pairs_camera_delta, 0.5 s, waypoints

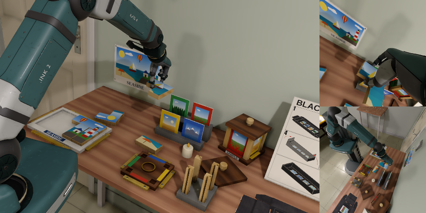R -10 -91 1103, -20 82 54, 63 -31 71, 27, tips 13 17 125, 15 74 125, 6 45 63. Base. Camera 664, 11 -87 -48

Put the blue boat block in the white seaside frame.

position x=+0 y=+0 z=+0 rotation rx=-0.1 ry=+0.1 rz=-0.1 grip=-15 thumb thumb_x=+2 thumb_y=+14 thumb_z=-2 index index_x=+2 index_y=-13 index_z=-3 middle middle_x=+0 middle_y=+0 middle_z=+0 | base forward=-136 left=+0 turn_left=+0.2
